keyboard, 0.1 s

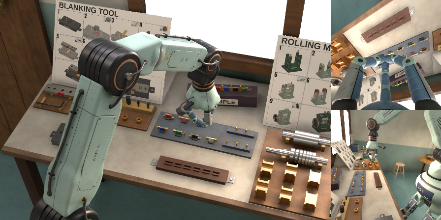R 50 1196 1073, 0 100 -1, -27 1 96, 0, tips 0 -9 143, 6 2 142, -6 2 142. Camera 2171, -4 73 69, 100 5 0

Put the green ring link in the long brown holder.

> f5 w11 e3 z14
